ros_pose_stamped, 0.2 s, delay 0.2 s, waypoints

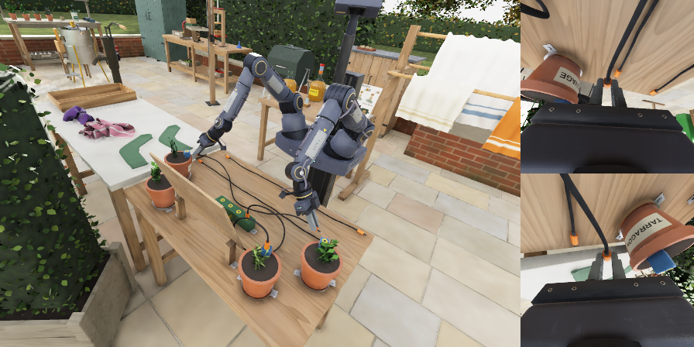R 566 -414 93, 42 -46 -78, 90 33 29, 15. L 557 309 93, 0 55 -83, -99 -14 -9, 14. Base. Camera 1210 541 759, -64 -51 -57, -66 74 8
right_pose: {position: {x: 0.5662, y: -0.4135, z: 0.0927}, orientation: {x: 0.576, y: 0.747, z: -0.058, w: 0.327}}
right_gripper: {position: 0.0147}
left_pose: {position: {x: 0.5574, y: 0.3087, z: 0.0932}, orientation: {x: -0.731, y: 0.619, z: 0.186, w: 0.220}}
left_gripper: {position: 0.0142}
base: {forward: 0.0000, left: 0.0000, turn_left: 0.000}

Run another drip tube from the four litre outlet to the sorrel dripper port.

right_pose: {position: {x: 0.5565, y: -0.3944, z: 0.1363}, orientation: {x: 0.686, y: 0.669, z: 0.020, w: 0.285}}
right_gripper: {position: 0.0077}
left_pose: {position: {x: 0.5553, y: 0.2650, z: 0.1379}, orientation: {x: -0.789, y: 0.582, z: 0.096, w: 0.170}}
left_gripper: {position: 0.0000}
base: {forward: -0.0001, left: -0.0001, turn_left: 0.000}
